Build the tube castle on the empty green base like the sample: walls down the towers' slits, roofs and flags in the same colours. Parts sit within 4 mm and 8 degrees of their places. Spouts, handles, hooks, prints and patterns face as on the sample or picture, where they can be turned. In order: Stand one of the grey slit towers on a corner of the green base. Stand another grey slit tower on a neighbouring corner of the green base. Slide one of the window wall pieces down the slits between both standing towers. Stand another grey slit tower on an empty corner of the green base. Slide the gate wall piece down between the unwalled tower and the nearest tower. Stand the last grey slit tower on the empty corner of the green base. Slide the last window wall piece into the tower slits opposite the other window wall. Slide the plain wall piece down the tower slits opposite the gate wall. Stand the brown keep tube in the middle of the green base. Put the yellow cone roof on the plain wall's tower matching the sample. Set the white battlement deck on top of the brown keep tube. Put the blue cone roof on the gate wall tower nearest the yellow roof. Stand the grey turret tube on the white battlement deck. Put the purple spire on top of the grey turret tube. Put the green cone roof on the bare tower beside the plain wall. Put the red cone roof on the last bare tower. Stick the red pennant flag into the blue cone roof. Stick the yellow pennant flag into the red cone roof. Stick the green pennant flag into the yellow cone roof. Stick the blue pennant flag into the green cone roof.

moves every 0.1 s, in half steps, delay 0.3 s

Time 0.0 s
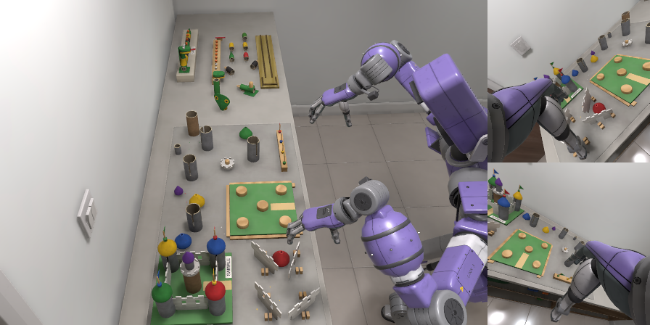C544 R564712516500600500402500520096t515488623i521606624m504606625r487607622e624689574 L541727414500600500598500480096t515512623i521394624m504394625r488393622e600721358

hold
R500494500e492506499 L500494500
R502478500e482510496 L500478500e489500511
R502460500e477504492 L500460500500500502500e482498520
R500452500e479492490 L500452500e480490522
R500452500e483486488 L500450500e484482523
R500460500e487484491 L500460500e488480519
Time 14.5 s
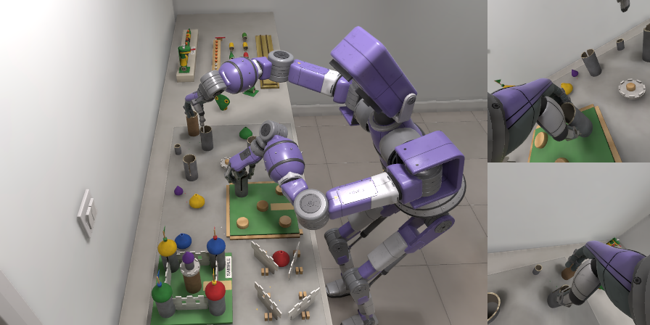C544 R449740557500600500434500575056t515511624i524582625m506583625r490540567e526701583 L491761502499600501597500523041t515482624i524427625m506426625r490458556e541727437

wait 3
Lt501488498i500505499m500506499
L500504500t500497500i500501500m500502500
L500508500t500501500i500499500m500499500
Lt500501500i500499500m500499500
Lt500502500i500498500m500498500
Lt500502500i500498500m500498500
L500502500t500506500i500493500m500494500r500501502
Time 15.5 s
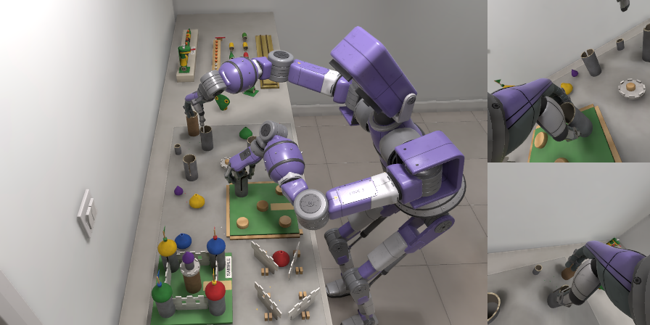C544 R449739557500600500434500575056t515511624i524582625m506583625r490540567e526701583 L491762502499600501597500523044t515484624i524425625m506424625r490458556e542727437

Lt500504500m500494500r500501505
Lr500501505
Lr500501506
Lr500501505
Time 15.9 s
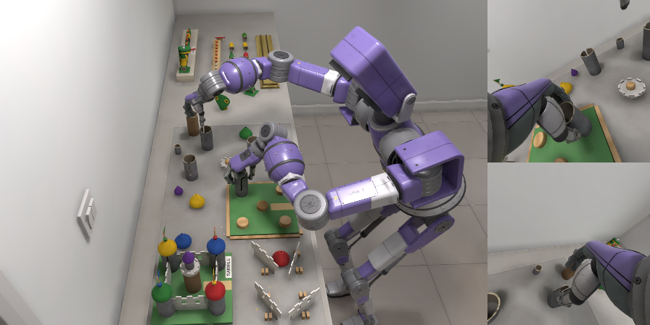C544 R449739557500600500434500575056t515511624i524582625m506583625r490540567e526701583 L491762502499600501597500523054t515488624i524419625m506419626r490459558e542728437

L500498500r500501504
Lr500500502
L500496500r500500501
L500494500
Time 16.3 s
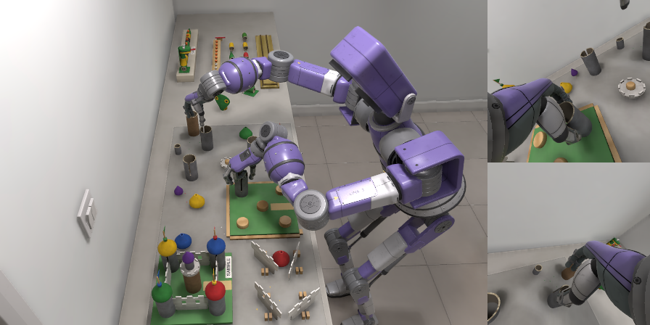C544 R449739557500600500434500575056t515511624i524582625m506583625r490540567e526701583 L491762502499600501597500523056t515489624i524418625m506417625r490460565e542727437

L500486500
R500500498 L500476500
R499500488 L500456500e492468499
R497500470 L503442494t500497500i500503500m500504500e489442491
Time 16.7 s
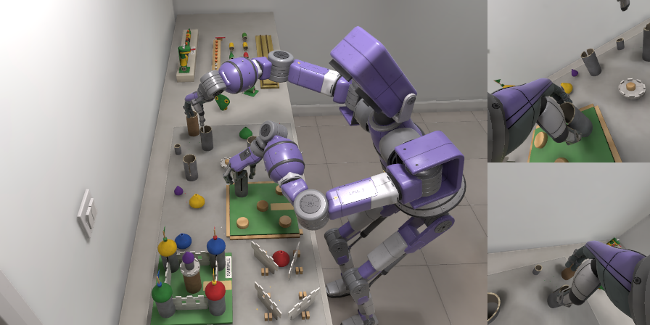C544 R449739557500600500434500575056t515511624i524582625m506583625r490540567e526701583 L491761502499600501597500523056t515489624i524418625m506417625r490460566e541727437

R491508443 L505446472500498500500t500491500i500509500m500509500e493430469
R488520418 L509460449500494500500t500488500i500512500m500512500e503444448
R485532400 L513480421500492500500t500489500i500512500m500512500e515456427
R485536398 L517492403500490498500t500490500i500512500m500513500e526474414
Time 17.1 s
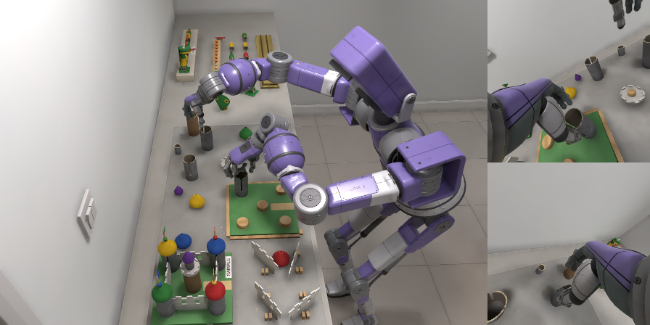C544 R449740551500600500434500575056t515511624i524582625m506583625r490540567e524701579 L492751500499600501597501524049t515486624i524422625m506422626r490460566e540717434

R487540408 L520502391500488498500t500490500i500505500m500506500e537496407
R491544425 L521506387500488498500t500496500i500505500m500505500e542504412
R493542451 L521508383498488500500t500496500
R496532476 L521506385498488500500t500497499i499503499m500503499
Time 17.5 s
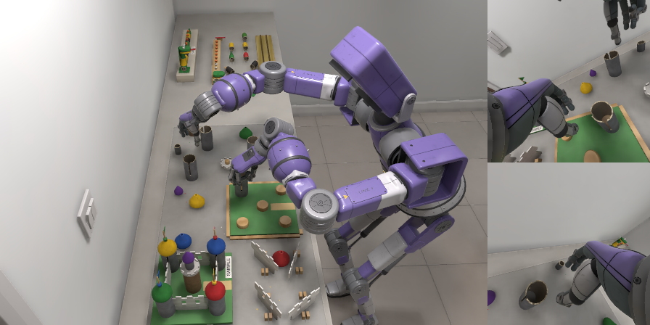C544 R446747531500600500434500575056t515511624i524582625m506583625r490540567e518704564 L495748481499600501595500530020t515472625i524436625m506437626r490460566e545711418

R499520492 L523508388498488500500t501491498i499505499m500505498r500500498
R500508498 L521508385500488498500t500499500i500499500m500499500r500500501e570500420
L521508383500488498500i500498501m500498501r500500501
L521506383500488500500
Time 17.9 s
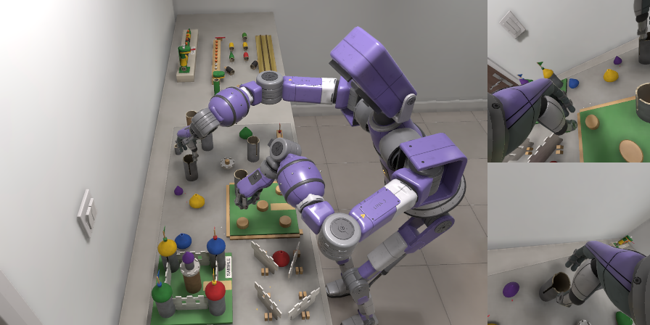C544 R445754524500600500434500575056t515511624i524582625m506583625r490540567e517707557 L499750457499600500592501538011t516466624i523440625m506441625r490460565e556713399

L521508387498488500500
L521508385498488500500
L521508387500488498500
L521508381500488500500
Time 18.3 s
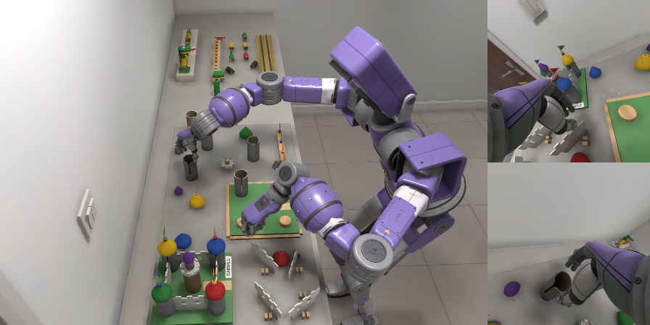C544 R445754524500600500434500575056t515511624i524582625m506583625r490540567e517707558 L503751433499600500589501546014t515467624i523438626m506439626r490460566e572713385

L521508383500488500500
L520508389498488500500
L517518409498490500500
L513526431500492500500
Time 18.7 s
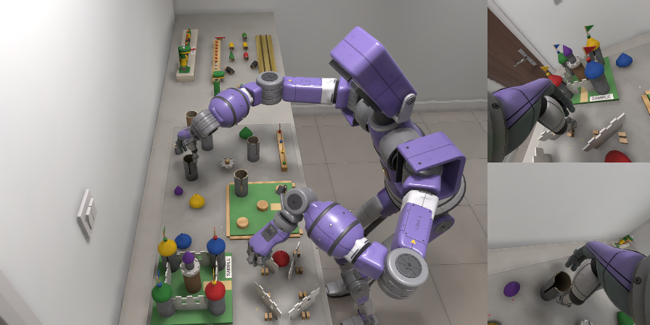C544 R445754524500600500434500575056t515511624i524582625m506583625r490540567e517707558 L507753409499600500585500553014t515467624i523438626m506439626r490460566e589713376

L508528457
L504522476
L501514492498498500500
L500508498
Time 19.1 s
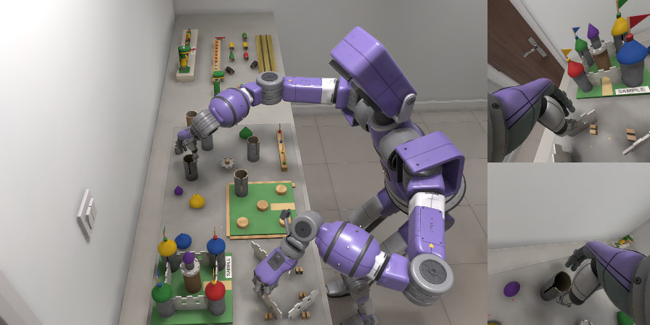C544 R445754524500600500434500575056t515511624i524582625m506583625r490540567e517707558 L510757394500600500581500558014t515467624i523438626m506439626r490460566e598714374

hold
hold
R500502500
R500514500
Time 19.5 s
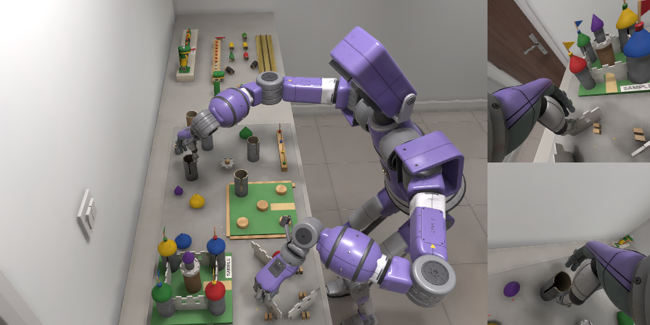C544 R445754524500600500434500575056t515511624i524582625m506583625r490540567e517707558 L510759393500600500581500559014t515467624i523438626m506439626r490460566e599714374

R500528500
R500540500
R500544498t500503500i500497500m500497500
R500534498t500505500i500495500m500495500
R500518500t500505500i500495500m500495500
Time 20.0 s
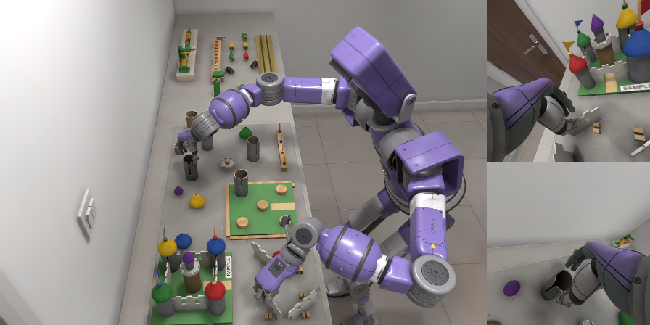C544 R445758524500600500434500575056t515511624i524582625m506583625r490540567e517710557 L510759393500600500581500559014t515467624i523438626m506439626r490460566e599714374

Rt500504500i500495500m500495500
Rt500504500i500495500m500495500
Rt500504500i500495500m500495500
Rt500499500i499500500m500495500
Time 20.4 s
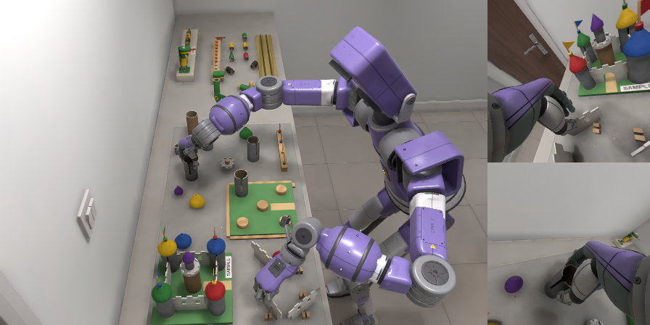C544 R445764524500600500434500575047t515516625i524577625m506578625r490540567e517712557 L510759393500600500581500559014t515467624i523438626m506439626r490460566e599714374

Rt500505499i499498499m500498499r500500499
Rt501512498i499495499m500496498r500500497
R502498500t501518497i500493499m500494498
R510492501i500493499r500500497
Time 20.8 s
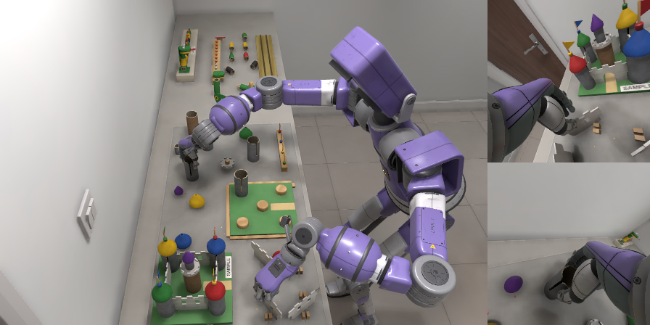C544 R445764524500600500434500575043t515516625i523574625m506573626r490540566e517712557 L510759393500600500581500559014t515467624i523438626m506439626r490460566e599714374

R520482504t501516497i499491499m500492498r500500497
R543472508r500500497
R567466512r500500497
R589466510
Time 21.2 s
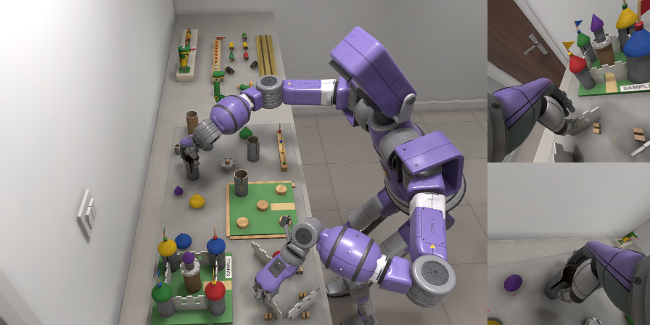C544 R447762525500600500434500575040t515519624i524574625m507574625r490540562e517711559 L510759393500600500581500559014t515467624i523438626m506439626r490460566e599714374

R602468508500498498500r500501497e519480558
R608474502e519464552
R611480496500498498500e518452542
R614486489r500501498e514446525
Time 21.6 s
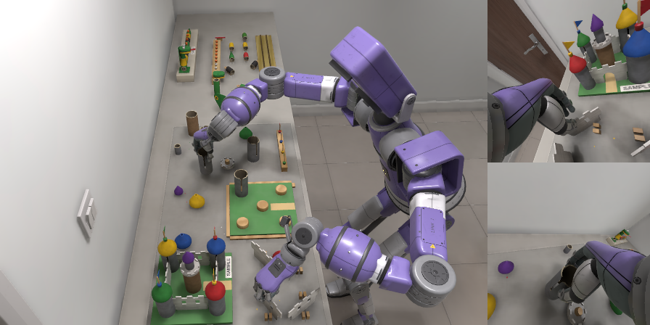C544 R463755526499600500434500575040t515519624i523574626m507574625r490541559e521708572 L510759393500600500581500559014t515467624i523438626m506439626r490460566e599714374

R614490481e509440509 Le500494500
R613494472500498496500e503436490 Le500496500
R610494464e499434470
R609496456e495430451
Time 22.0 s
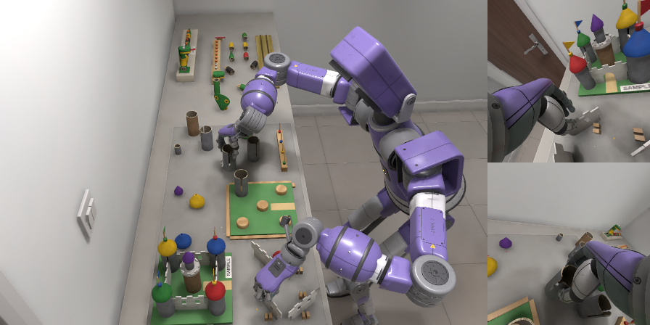C544 R486752524499600500433499574040t515519624i523574626m507574625r490542556e524698578 L510759393500600500581500559014t515467624i523438626m506439626r490460566e599714374

R603494449500498498500e494426431
R600494441e498416409
R594498441e499434400
R577508445e494468409
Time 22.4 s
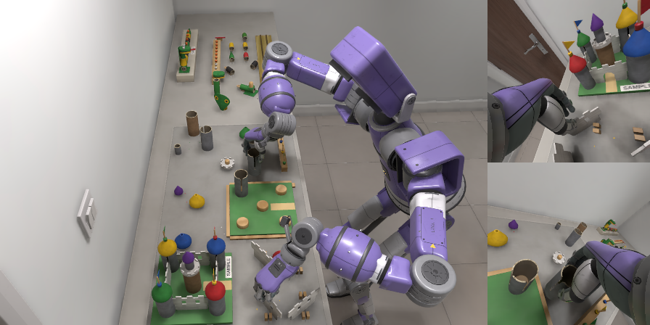C544 R508751516499600499432500573040t515519624i523574626m507574625r490542556e523683569 L510759393500600500581500559014t515467624i523438626m506439626r490460566e599714374

R558518455e491496425
R533522473500500498500
R520520484
R507514493
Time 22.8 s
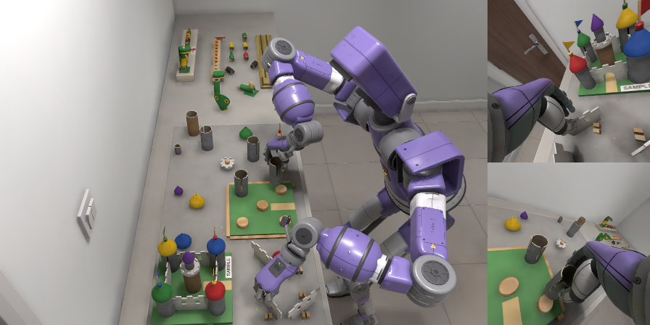C544 R524752505499600500432500573040t515519624i523574626m507574625r490542556e522675551 L511759393500600500581500559014t515467624i523438626m506439626r490460566e599714374

R502508498
hold
hold
hold
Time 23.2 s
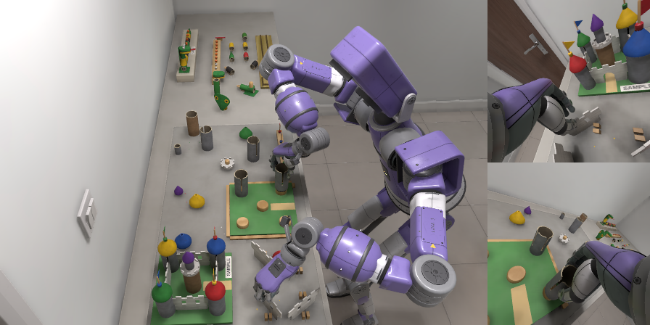C544 R526755503500600500431500573040t515519624i523574626m507574625r490542556e521677547 L510759393500600500581500559014t515467624i523438626m506439626r490460566e599714374

hold
R502502498500500502500
R504506498500500504500
R504512500498500504500
R502518500
R500524500500500502500
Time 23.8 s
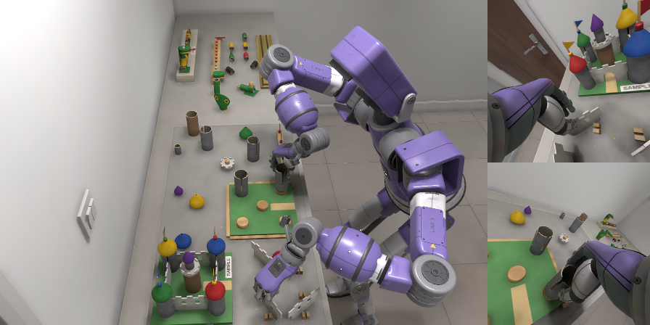C544 R527756503499600500431499573040t515519624i523574626m507574625r490542556e521677546 L510759393500600500581500559014t515467624i523438626m506439626r490460566e599714374

R500524500
R500520500
R500516500
R500514500
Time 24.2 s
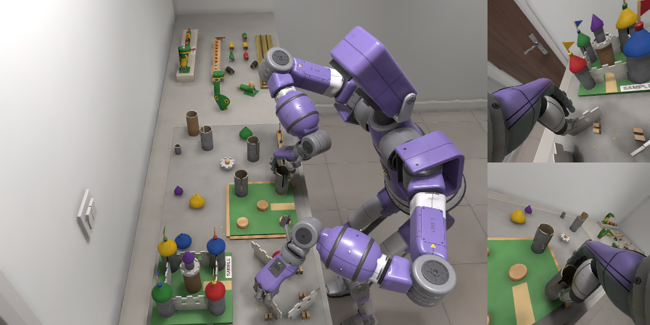C544 R527759503497600499431498573040t515519624i523574626m507573625r490542556e520680545 L510759393500600500581500559014t515467624i523438626m506439626r490460566e599714374

hold
hold
hold
R500500500
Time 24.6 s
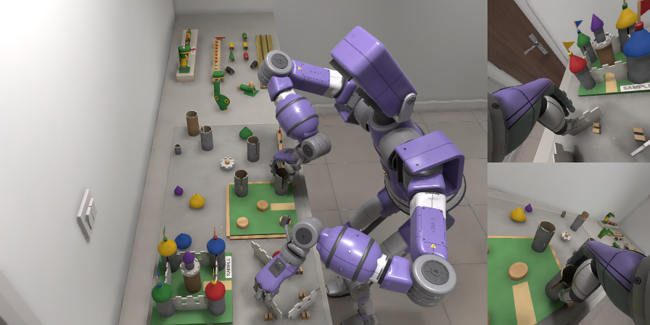C544 R527761503497600499431498573040t515519624i523574625m507573625r490542556e519681544 L510759393500600500581500559014t515467624i523438626m506439626r490460566e599714374

hold
hold
hold
R500500500
hold
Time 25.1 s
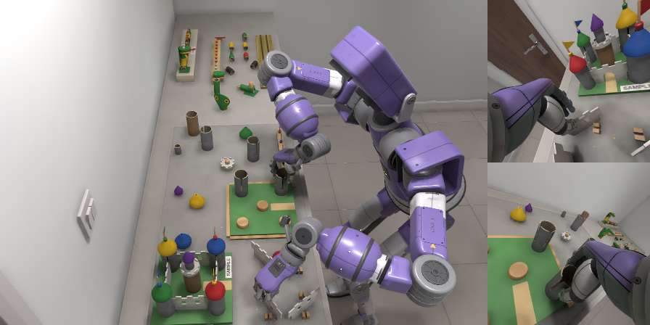C544 R527761503497600499431498573040t515519624i523574626m506573625r490543556e519681544 L510759393500600500581500559014t515467624i523438626m506439626r490460566e599714374

Rt502516497m499493498r500501500
hold
Rt502511498i500494499m500495499 L500502500
R500504500t500503500i500498500m500498500r500499500 L500514500
R500506500t500499500i500501500m501501500 L500528500
Rt500499500i500502500m500501500 L500540498
Rt500499500i500502500m500502500 L500542498t500497500i500504500m500504500
R500502500t500498500i500502500m500503500 L500530500t500495500i500506500m500506500
Rt500494500i500506500m500507500r500499502 L500516502t500495500i500506500m500506500
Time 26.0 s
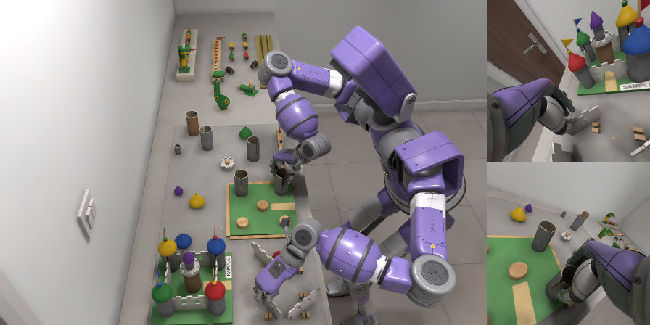C544 R527761503497600499431498573043t515517624i524575626m507575625r490542556e519681544 L510763393500600500581500559014t515467624i523438626m506439626r490460566e599715374

Rt500495500r500499505 Lt500495500i500507500m500506500
Rt500497500r500499507 Lt500496500i500506500m500506500
Rr500499506
Rr500499505 Lt500495498i499503498m500502498r500500499
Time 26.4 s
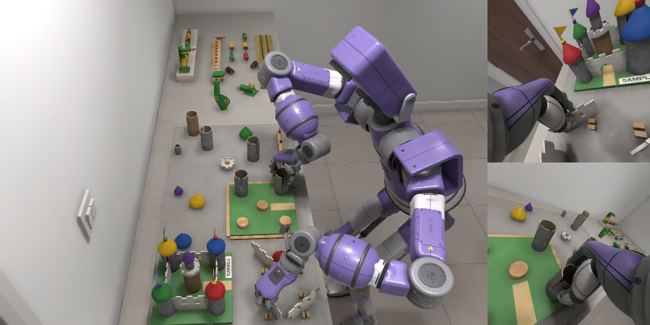C544 R527762503497600499431498573052t515513624i524580626m506580625r490541557e519681544 L510768393500600500581500559003t515463624i524444626m506445626r490460566e599717374

Rr500500503 Lt501491497i499504498m500502498r500500497
Lm500502498
R500498500 L500498500t501491497i499505499m499505498r500500497
R500488500e506482501 L500488500r500500497
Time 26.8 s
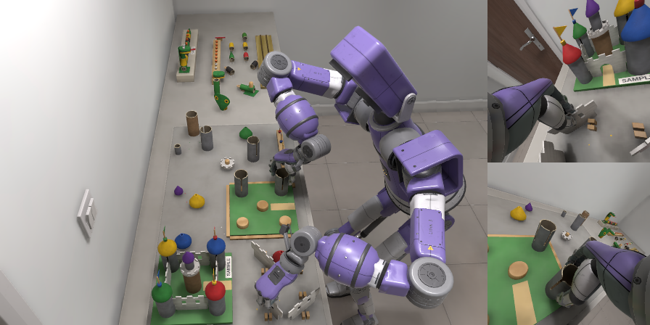C544 R527762503497600499431498573056t515511624i524582626m506582625r490540565e519681544 L510768393500600500581500559000t515462625i524448626m507447626r490460566e599717374

R500474500e512466503 L500474500500502500500
R500454500e522446506 L500458504500504500500i499506498r500500497
R498440502 L501446514500508500500
R487440511500496500500 L499444530500516500500
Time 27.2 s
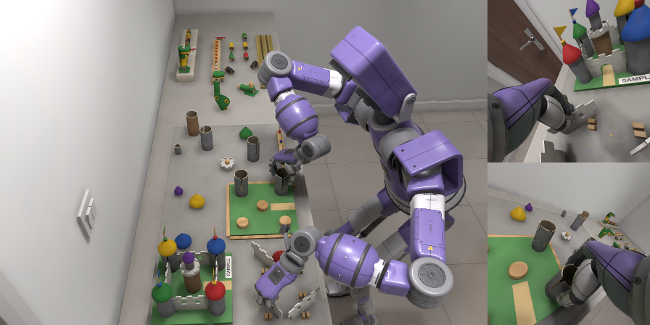C544 R527760503497600499431498573056t515511624i524582626m506582625r490540566e520678544 L510767393500600500581500559000t515461624i524448626m506448626r490460561e599716374

R474448524500494498500 L500446546500524500500i499504498r500499499
R454466542500490498500 L498452560500532500500
R434482556500488500500 L498454566500536500500
R423496569500486500500e522514607 L499462570500538500500r500499499
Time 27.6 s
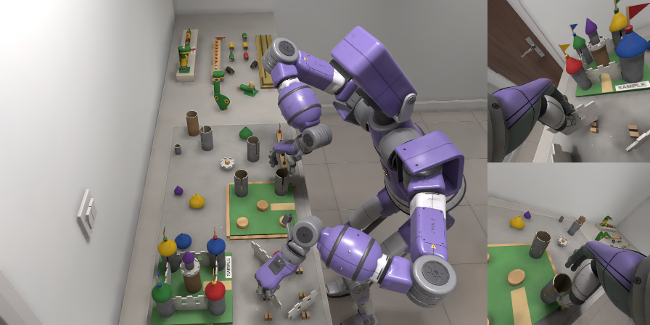C544 R525749504497600499430498572056t515511624i524582626m506582625r490540566e525669552 L510756397500600500586500552000t515462625i524449626m506448626r490460559e598713374

R417504575500484500500e528522605 L499468570500538500500
R412504578502482500500e530542611 L499474572502540502500
R412506580502482500500e530556603 L497480572502540502500e478492504
R410506580500484500500e533564594 L499488572500540500500e473494508
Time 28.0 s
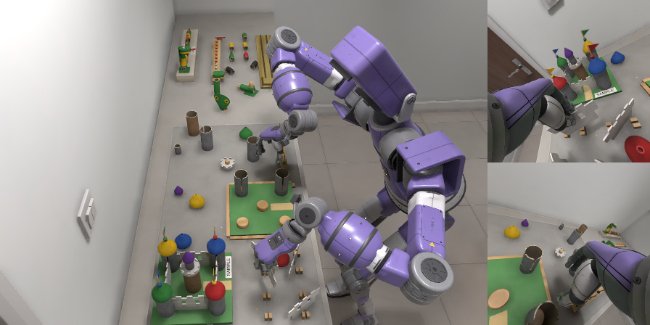C544 R512745516498600499424500565056t515511624i524582626m506582625r490540566e529672573 L510747411499600499596501528000t515461624i525448626m506448626r490458558e595712374

R410506580500484500500e535558580 L499490572500540500500e469496509
R410506578502482500500 L499492570500538500500
R410506578502482500500 L499492570502538500500
R412506576500484502500 L499492570502538502500
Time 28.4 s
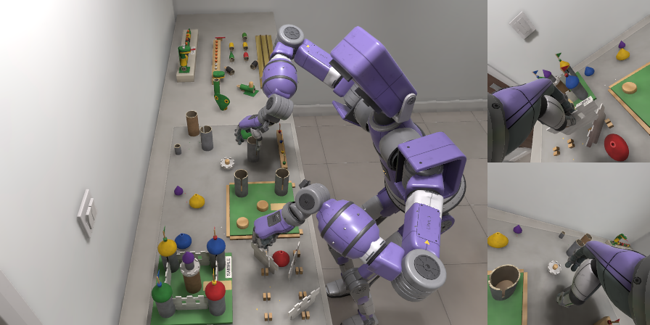C544 R494746532500600499417500555056t515511624i524582626m506582625r490540566e536684592 L510744426499600499600501500000t515461624i525448626m506448626r490458558e590711376

R412506578500484502500 L497492570502540502500
R412508578500482500500 L497492570500538500500
R415510574500484500500 L497492570500538500500
R428518562500486502500e500508502 L499492572500540500500
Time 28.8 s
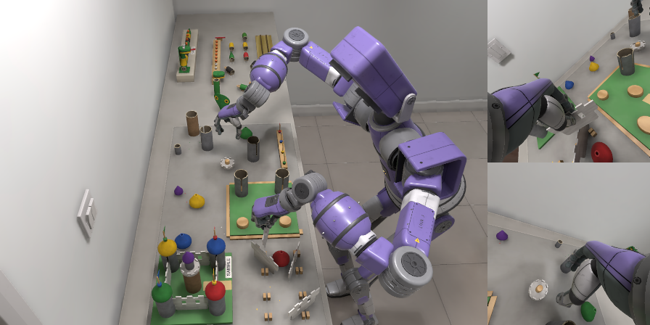C544 R476748549500600499411500545056t515511624i524582626m506582625r490540566e542690600 L510742440497600500596503472000t515461624i525448626m506448626r490458558e583711379

R448524543502490502500 L499492570502538500500
R468524525502494502500 L499492570502538502500e457496528
R483522512 L499492570502540502500
R491514505 L499492570500540500500
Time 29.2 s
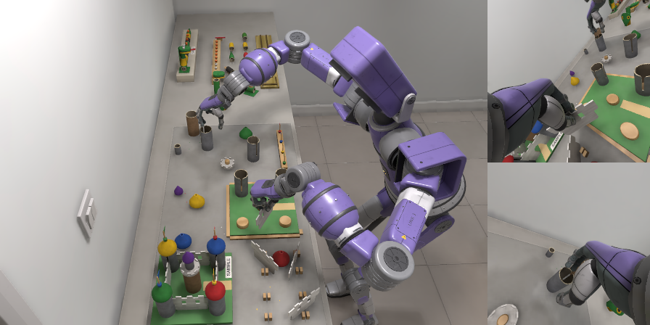C544 R460750563501600500406501535056t515511624i524582626m506582625r490540566e542692601 L510740455498600501585502447000t515461624i525448626m506448626r490458558e574712384

R496508502 L499490572502540500500
L499490572502538500500
L497492570502538502500
L497492570500538502500
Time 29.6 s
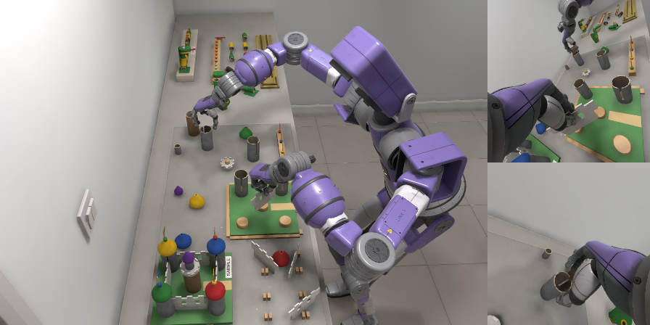C544 R457754566500600501406500533056t515511624i524582626m506582625r490540566e541693601 L510739470498600502566503425000t515461624i525448626m506448626r490458558e564712391

L499492572502540500500
L499492572502540500500
L499492570502538500500e458494558
L499492570500538500500
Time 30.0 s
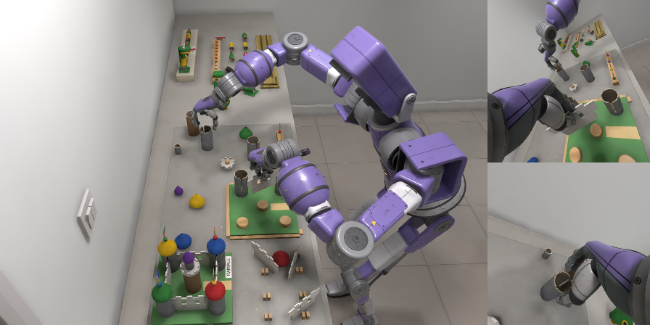C544 R457754566500600501406500533056t515511624i524582626m506582625r490540566e541693600 L509737485498600503543504410000t515461624i525448626m506448626r490458558e554712402

L500496566500536502500
L499508556502530502500
L498518540502522500500
L500520524500514500500
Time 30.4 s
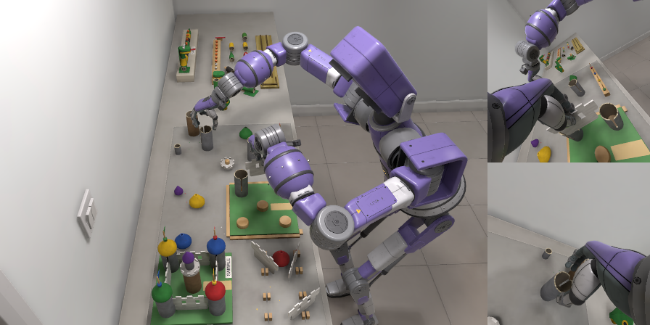C544 R457754566500600501406500533056t515511624i524582626m506582625r490540566e541693600 L510735499499600504517504401000t515461624i525448626m506448626r490458558e546711415

L499518512500508500500
L499512506
L500506502
L500502500
